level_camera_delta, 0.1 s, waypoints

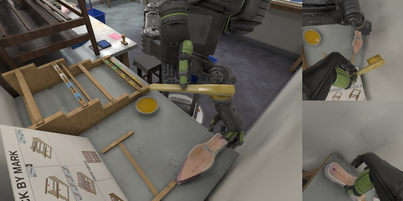R 247 490 263, -23 95 -21, 65 -1 -76, 62, tips 15 9 124, 21 86 125, 4 86 126, -10 40 66, -21 39 60. L 72 226 251, -4 35 -93, -21 -92 -34, 4, tips 13 -38 123, 21 -55 127, 5 -58 125, -12 -58 120, -28 -65 110. Base. Camera 1387, -1 75 67, 100 1 0

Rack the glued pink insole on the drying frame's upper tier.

R499499500500500500501t500499500i500500500m501500500r500500500l500500500 L500501500500499501496t502488496i499508498m499500501r500502499l500500500 B500500500
